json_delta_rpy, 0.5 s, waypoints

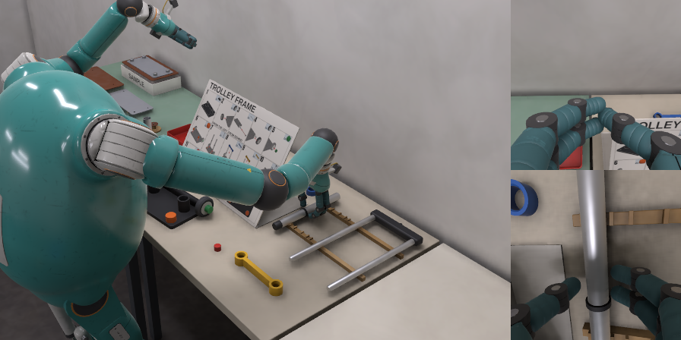R 568 -210 791, 2 20 -98, -2 -98 -20, 29, tips 0 -24 146, 12 23 147, -12 22 147. L 542 298 1139, 77 -9 -63, -11 -99 1, 0, tips 0 11 143, 12 1 145, -12 1 145. Base. Camera -503 -1274 1823, 54 66 -52, 77 -64 -1

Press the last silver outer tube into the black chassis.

{"right": {"position": {"x": 1.5, "y": -1.3, "z": 0.0}, "rotation": {"roll": 0.0, "pitch": -0.1, "yaw": -0.5}, "grip": 0.03, "thumb": {"thumb_x": 0.0, "thumb_y": 7.8, "thumb_z": 0.0}, "index": {"index_x": 0.0, "index_y": -10.1, "index_z": 0.1}, "middle": {"middle_x": 0.0, "middle_y": -7.6, "middle_z": 0.1}}, "left": {"position": {"x": -0.1, "y": 0.0, "z": 0.2}, "rotation": {"roll": 0.1, "pitch": 0.0, "yaw": -0.3}, "thumb": {"thumb_x": 0.0, "thumb_y": 3.0, "thumb_z": 1.0}, "index": {"index_x": 0.0, "index_y": -2.3, "index_z": 1.1}, "middle": {"middle_x": 0.0, "middle_y": -2.3, "middle_z": 1.1}}, "base": {"forward": 0.0, "left": -0.1, "turn_left": 0.0}}
